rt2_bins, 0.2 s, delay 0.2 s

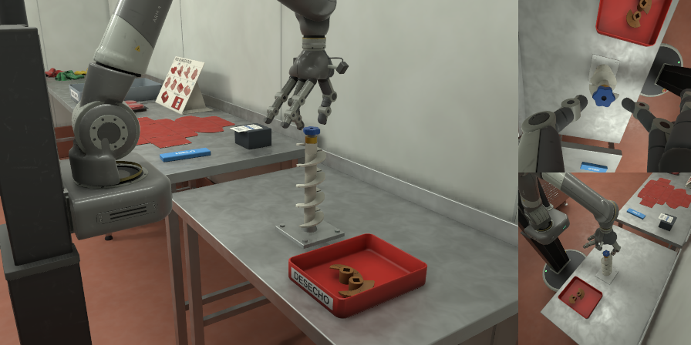R 588 30 329, -2 -1 -100, -98 -19 2, 60, tips 0 -42 175, 30 124 158, 0 41 178, -30 125 157. Camera -141 -956 610, 47 82 -33, 86 -50 -1

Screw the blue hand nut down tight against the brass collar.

0 113 127 150 128 128 128 154 128 128 128 128 128 128 128 128 128 128 128 128
